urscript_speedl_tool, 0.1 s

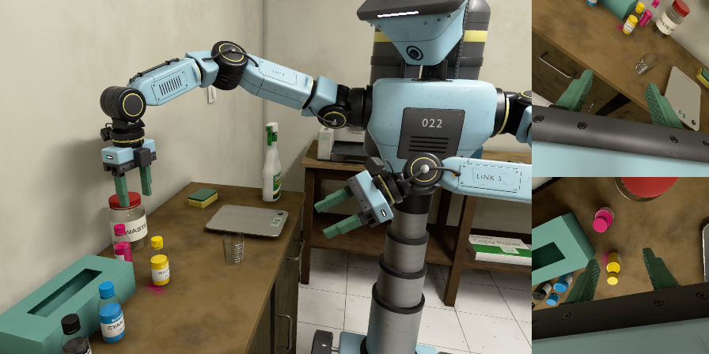R -295 315 759, 1 100 1, 41 -1 91, 60. L 124 329 671, -86 50 3, -10 -23 97, 72. Camera 500, 0 33 94, 100 0 0

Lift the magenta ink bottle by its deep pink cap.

speedl(in_tool([0.089, -0.077, 0.059, 0.00, -0.07, 0.89]), a=5) # right
rq_move(116) # right
speedl(in_tool([-0.036, 0.047, 0.137, -0.14, 0.72, 0.73]), a=5) # left
rq_move(88) # left
